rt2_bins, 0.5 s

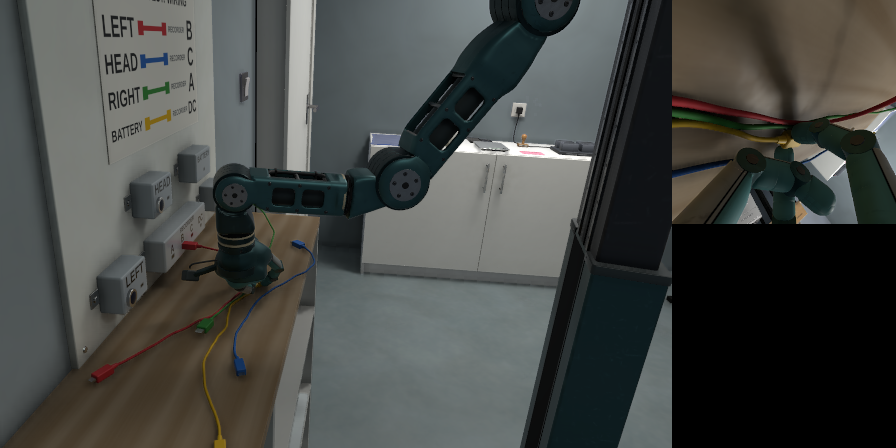R 489 108 9, 4 -68 -73, 5 -73 68, 22, tips 0 29 104, 15 8 150, -10 6 148. Base. Camera 128 901 455, 25 -91 -35, -96 -28 6

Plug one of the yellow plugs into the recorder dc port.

0 129 128 153 132 118 145 243 128 128 128 128 128 128 128 128 128 128 128 128
